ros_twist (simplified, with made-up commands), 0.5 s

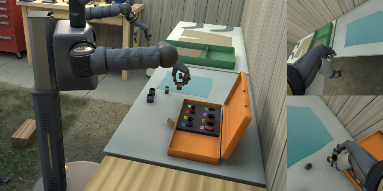R 572 52 92, 0 -1 -100, 99 -10 0, 21, tips 15 29 124, 24 64 125, 6 66 125, -10 40 60, -21 40 54. L 435 470 204, 1 -1 -100, -100 -6 0, 60, tips 15 -9 124, 21 -84 126, 4 -85 125, -12 -85 122, -28 -87 109. Base. Camera 73 -1358 726, 19 88 -44, 98 -19 5

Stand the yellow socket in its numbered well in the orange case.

right_twist: {linear: {x: -0.009, y: -0.233, z: 0.009}, angular: {x: 0.00, y: 0.00, z: 0.00}}
right_gripper: {position: 0.006}
right_thumb: {thumb_x: -0.001, thumb_y: 0.011, thumb_z: -0.003}
right_index: {index_x: -0.002, index_y: -0.006, index_z: 0.001}
right_middle: {middle_x: 0.000, middle_y: -0.008, middle_z: -0.001}
right_ring: {ring_x: 0.000, ring_y: 0.003, ring_z: -0.006}
right_little: {little_x: -0.001, little_y: 0.002, little_z: -0.004}
left_twist: {linear: {x: 0.004, y: -0.005, z: 0.001}, angular: {x: 0.00, y: 0.00, z: 0.00}}
left_gripper: {position: 0.060}
left_thumb: {thumb_x: 0.000, thumb_y: 0.000, thumb_z: 0.000}
left_index: {index_x: 0.000, index_y: 0.000, index_z: 0.000}
left_middle: {middle_x: 0.000, middle_y: 0.000, middle_z: 0.000}
left_ring: {ring_x: 0.000, ring_y: 0.000, ring_z: 0.000}
left_little: {little_x: 0.000, little_y: 0.000, little_z: 0.000}
cmd_vel: {linear: {x: 0.000, y: 0.000}, angular: {z: 0.000}}
